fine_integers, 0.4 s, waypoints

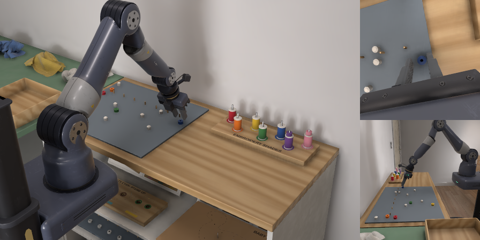R 634 25 46, 41 1 -91, 5 -100 1, 31. Base. Camera -700 -991 1009, 69 52 -51, 59 -80 -3
63421,2520,4646,-30664,-841,-6602,3092,0,0,0

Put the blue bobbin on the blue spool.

63420,2362,2393,-30663,-832,-6597,3092,13,-10,4
